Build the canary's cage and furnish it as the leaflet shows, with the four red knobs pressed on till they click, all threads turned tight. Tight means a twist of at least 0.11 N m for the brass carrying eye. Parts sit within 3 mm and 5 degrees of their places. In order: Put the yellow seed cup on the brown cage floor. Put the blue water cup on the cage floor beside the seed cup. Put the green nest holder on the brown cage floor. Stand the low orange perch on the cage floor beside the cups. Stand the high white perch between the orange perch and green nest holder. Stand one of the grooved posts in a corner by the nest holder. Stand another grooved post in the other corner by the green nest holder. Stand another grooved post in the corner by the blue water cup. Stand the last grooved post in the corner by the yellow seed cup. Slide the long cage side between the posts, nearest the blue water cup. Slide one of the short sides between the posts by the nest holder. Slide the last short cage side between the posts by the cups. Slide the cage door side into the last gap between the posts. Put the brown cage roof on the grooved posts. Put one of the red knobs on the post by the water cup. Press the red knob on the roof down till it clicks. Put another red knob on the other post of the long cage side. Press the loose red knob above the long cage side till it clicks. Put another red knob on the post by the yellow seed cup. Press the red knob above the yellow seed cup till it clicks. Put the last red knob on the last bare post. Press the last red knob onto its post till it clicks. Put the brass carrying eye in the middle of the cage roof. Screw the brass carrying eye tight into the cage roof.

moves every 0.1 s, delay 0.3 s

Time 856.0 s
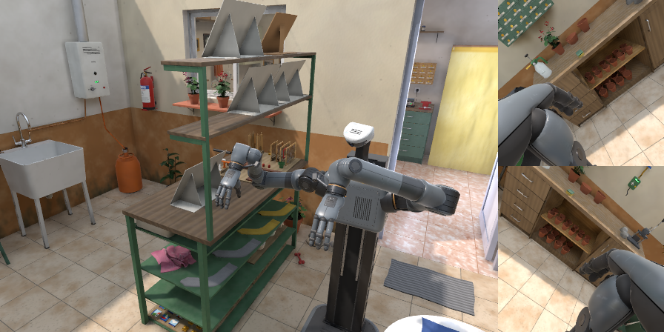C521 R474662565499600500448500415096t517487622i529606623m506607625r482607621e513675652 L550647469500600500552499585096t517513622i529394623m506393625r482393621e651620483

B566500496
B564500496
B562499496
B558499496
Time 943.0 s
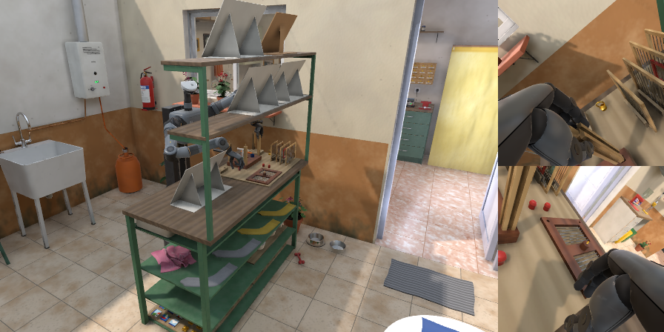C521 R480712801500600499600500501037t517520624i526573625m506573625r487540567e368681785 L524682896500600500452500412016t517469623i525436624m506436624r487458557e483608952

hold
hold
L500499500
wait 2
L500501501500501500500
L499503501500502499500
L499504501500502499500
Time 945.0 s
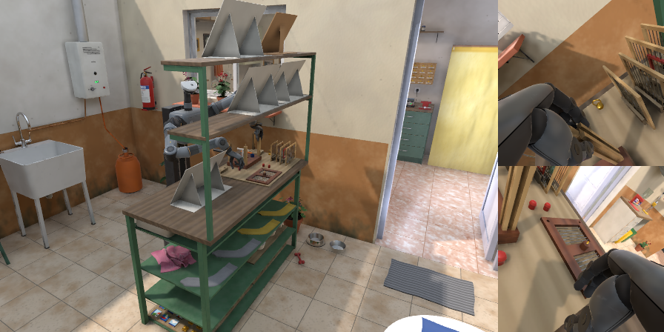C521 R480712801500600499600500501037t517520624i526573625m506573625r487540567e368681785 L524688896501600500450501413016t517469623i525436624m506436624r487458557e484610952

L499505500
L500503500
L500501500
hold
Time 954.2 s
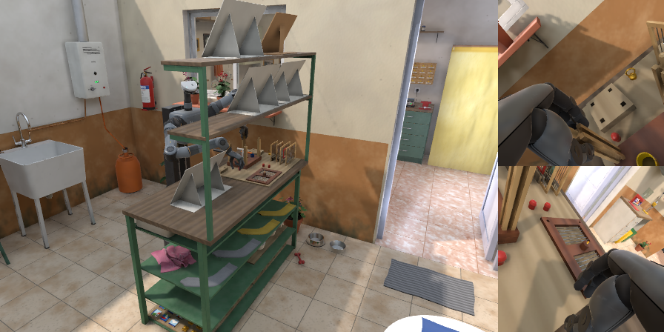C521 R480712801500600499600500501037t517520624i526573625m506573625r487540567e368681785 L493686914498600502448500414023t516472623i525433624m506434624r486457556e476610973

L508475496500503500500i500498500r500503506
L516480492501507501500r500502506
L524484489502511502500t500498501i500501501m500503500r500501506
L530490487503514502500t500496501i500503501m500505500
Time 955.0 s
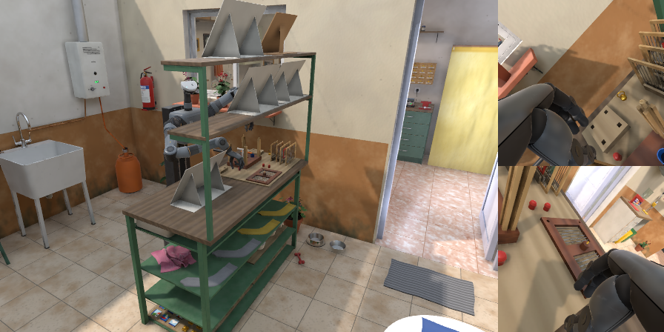C521 R480712801500600499600500501037t517520624i526573625m506573625r487540567e368681785 L507670907495600506430501429024t517474624i525432625m506433625r487460566e475606972

L536507487503518501500t500499500i500501500m500501500r500499500
L536507487503518500500t500494499i500503500m500504500r500500499
L536509488503518500500t500503501i500499501m500499501r500500501
L535510489503518500500
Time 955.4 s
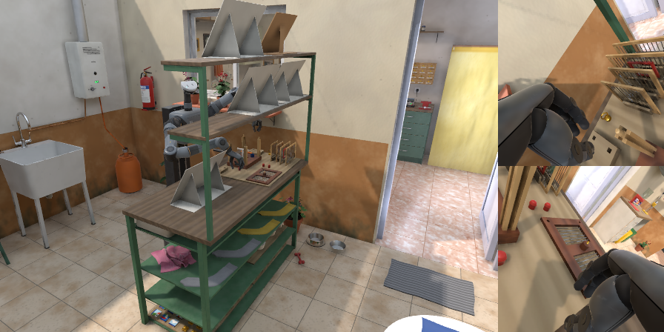C521 R480712801500600499600500501037t517520624i526573625m506573625r487540567e368681785 L523672902495599513413502450014t517467623i525437624m506437624r487460566e477606966

L535510489503518500500
L536510488503518499500
L536511487503518499500
L535511488503518499500
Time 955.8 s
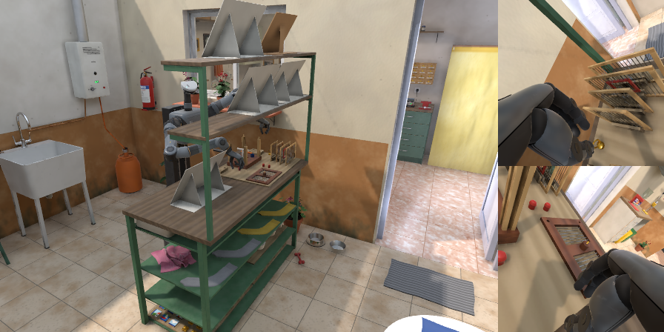C521 R480712801500600499600500501037t517520624i526573625m506573625r487540567e368681785 L539676897498598519403503475017t517469623i525436625m506436625r487460566e481609961

L535511488503518498500e507507487
L534511488503518498500
L534511488503518498500
L535512489503518498500
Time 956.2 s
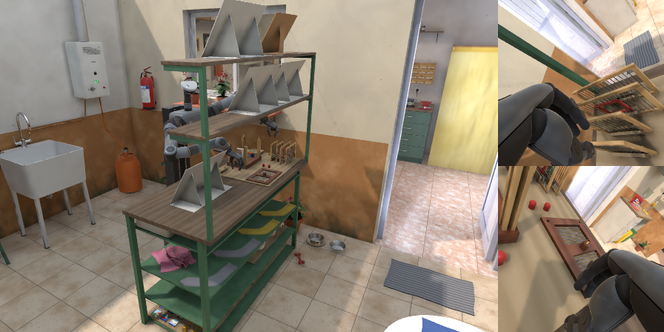C521 R480712801500600499600500501037t517520624i526573625m506573625r487540567e368681785 L555680891504597525400504502017t517470624i525436625m506436625r487460566e484612955

L535511488502518498500
L533511489502517498500
L532511489502516497500
L530510490502514497500
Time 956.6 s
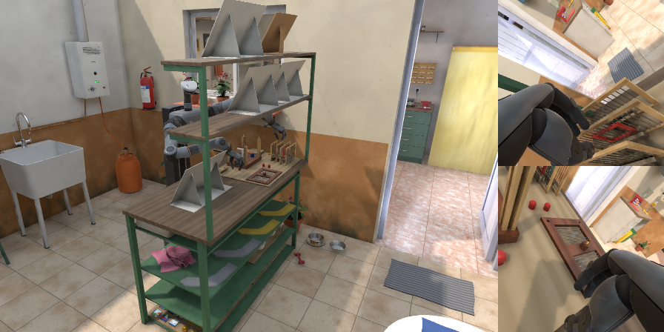C521 R480712801500600499600500501037t517520624i526573625m506573625r487540567e368681785 L571685886513595527405505530017t517470624i525436625m506436625r487460566e488618949

L526509491501511498500
L519508494500506499500
L513507497
L507504498499501499500
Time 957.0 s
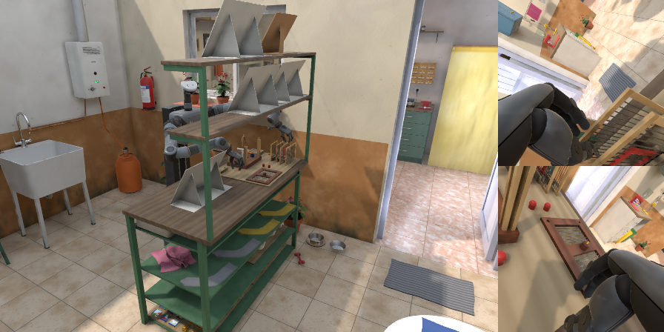C521 R480712801500600499600500501037t517520624i526573625m506573625r487540567e368681785 L585689881521594527413505550017t517470624i525436625m506436625r487460566e491627942

hold
hold
hold
L499502500502500498500
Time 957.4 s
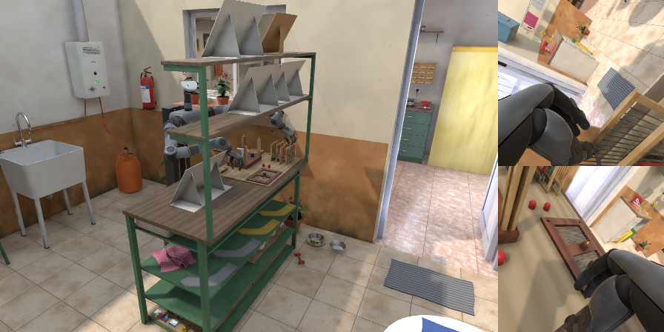C521 R480712801500600499600500501037t517520624i526573625m506573625r487540567e368681785 L588691880522594526414506551017t517470624i525436625m506436625r487460566e492631939

L499504499505500497500
L499506499507500496500
L499507499508500495500
L500510500508500496500
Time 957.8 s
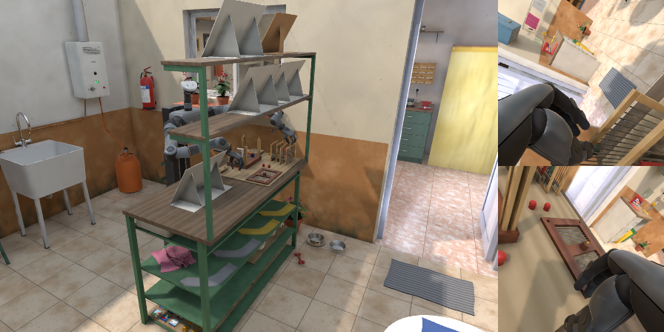C521 R480712801500600499600500501037t517520624i526573625m506573625r487540567e369681785 L587692881525592530414507551017t517470624i525436625m506436625r487460566e492630938

L502512502506500497500t500497500i500504500m500503500
L503512504503500498500t500495500i499506500m500505500
L503511506i499506500m500505500
L502506504t500495500i499507500m500506500
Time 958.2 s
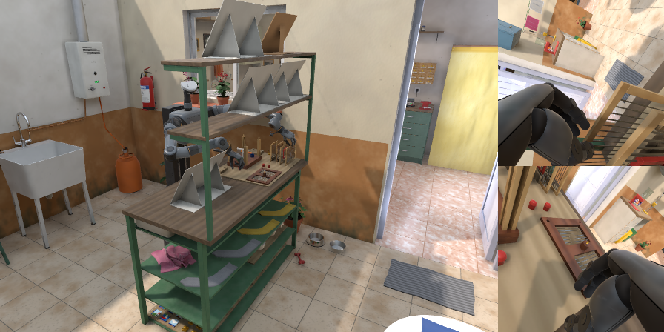C521 R480712801500600499600500501037t517520624i526573625m506573625r487540567e368681785 L588695881530587539415506552016t517469624i525437625m506437625r487460566e491631934

Lt500496500i499507500m500506500
Lt500496500m500506500
Lt500499500m500501500
Lt501489496i499507497m500504497r500500499
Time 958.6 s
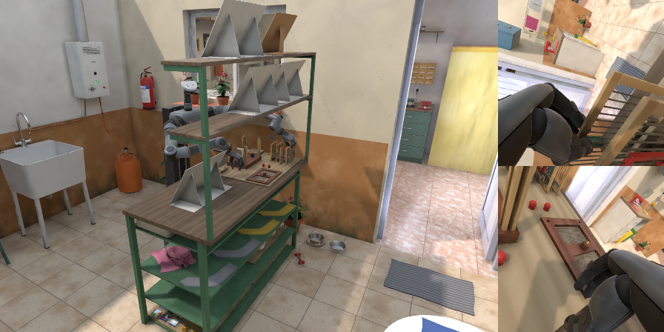C521 R480712801500600499600500501037t517520624i526573625m506573625r487540567e368681785 L589698883531586540415507552004t517465624i524445626m506444625r487460566e492632934

L500499500t502479492i499511495m500508495r500500497
L500491500t503473488i499514494m500511494
L500482500i499514494r500500497
L499476500t504474489i499515493m500511494r500500497
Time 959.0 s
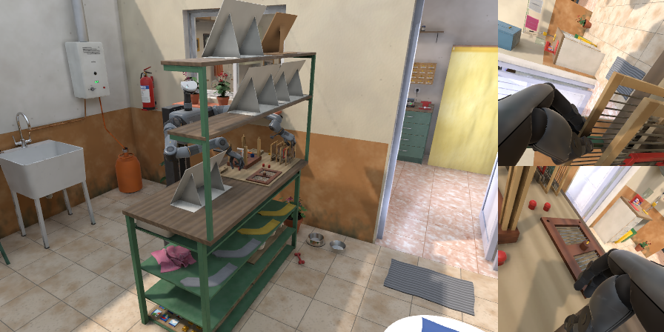C521 R480712801500600499600500501037t517520624i526573625m506573625r487540567e368681785 L589698882531586540415506552001t517463624i524446625m506446624r487460565e492632934

L498474498t504475489i499516493r500500497
L495478490r500500497
L492485481
L487489469r500499497
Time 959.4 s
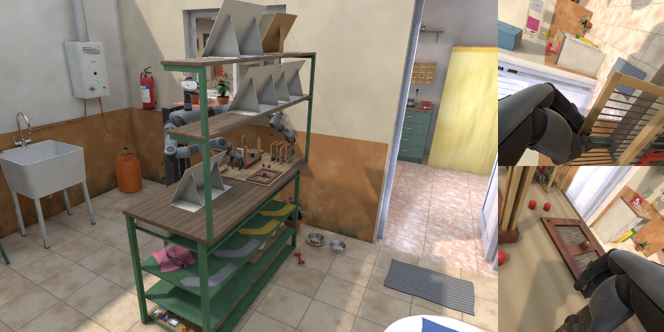C521 R480712801500600499600500501037t517520624i526573625m506573625r487540567e369681785 L589688882531586540415507552000t517462623i524446625m506446624r487460561e491628935

L481491460
L477493455
L474494454r500499499
L471495456
